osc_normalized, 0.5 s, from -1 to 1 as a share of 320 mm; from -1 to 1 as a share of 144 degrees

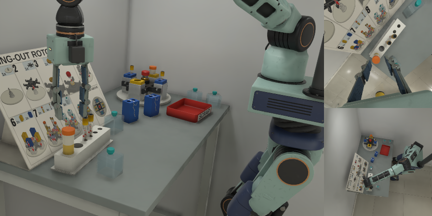R 492 467 162, 0 -1 -100, -55 -83 1, 49. Base. Camera -4 1139 468, 33 -88 -33, -92 -38 9

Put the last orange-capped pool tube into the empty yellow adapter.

[-0.001, 0.037, -0.033, 0.000, 0.000, 0.003, 0.29, 0.000, 0.000, 0.000]
